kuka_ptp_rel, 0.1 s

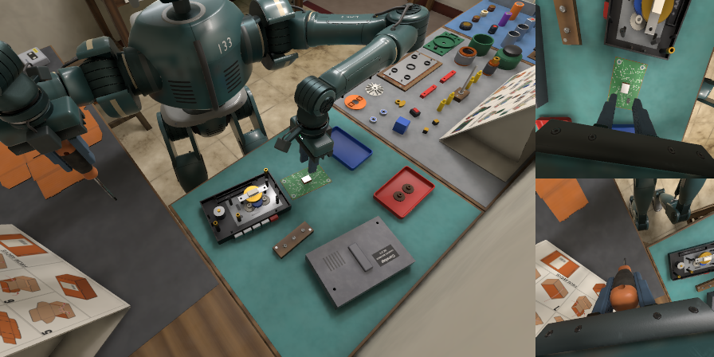R joints 133 70 -91 121 -54 116 -123, 291 -295 250, -3 0 -100, -3 100 0, 32. L joints 105 48 -97 122 -80 88 -12, 370 161 81, 1 0 -100, -100 -7 -1, 28. Torso joints 264. Base. Camera 756 -77 676, -53 18 -83, 39 92 -5

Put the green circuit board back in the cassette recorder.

R: PTP_REL {A1 0.03, A2 0.06, A3 0.02, A4 0.05, A5 0.02, A6 0.02, A7 0.00}
R: GRIP(0.5)
L: PTP_REL {A1 -1.43, A2 -0.02, A3 -0.87, A4 0.27, A5 -1.89, A6 -1.14, A7 0.30}
